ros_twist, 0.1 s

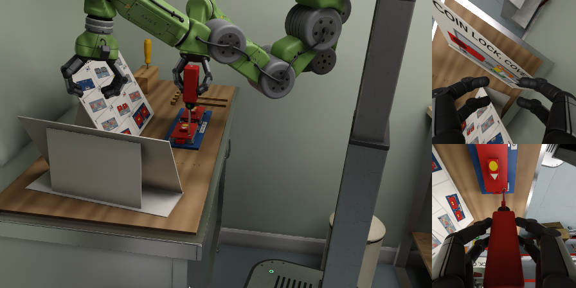R 417 191 196, -9 49 -87, -98 -20 -1, 35, tips 19 -25 146, 18 25 146, -18 25 146, -18 -26 146. L 522 559 265, 11 9 -99, 75 65 14, 45, tips 18 31 131, 18 -30 131, -18 -30 131, -18 29 130. Base. Camera -54 1448 621, 26 -87 -41, -95 -32 6

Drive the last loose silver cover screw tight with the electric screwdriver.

right_twist: {linear: {x: 0.004, y: 0.001, z: -0.011}, angular: {x: 0.00, y: 0.00, z: 0.00}}
right_gripper: {position: 0.020}
right_thumb: {thumb_x: 0.000, thumb_y: 0.000, thumb_z: 0.000}
right_index: {index_x: 0.000, index_y: 0.000, index_z: 0.000}
right_middle: {middle_x: 0.000, middle_y: 0.000, middle_z: 0.000}
right_ring: {ring_x: 0.000, ring_y: 0.000, ring_z: 0.000}
left_twist: {linear: {x: 0.000, y: 0.000, z: 0.000}, angular: {x: 0.00, y: 0.00, z: 0.00}}
left_gripper: {position: 0.045}
left_thumb: {thumb_x: 0.000, thumb_y: 0.000, thumb_z: 0.000}
left_index: {index_x: 0.000, index_y: 0.000, index_z: 0.000}
left_middle: {middle_x: 0.000, middle_y: 0.000, middle_z: 0.000}
left_ring: {ring_x: 0.000, ring_y: 0.000, ring_z: 0.000}
cmd_vel: {linear: {x: 0.000, y: 0.000}, angular: {z: 0.00}}
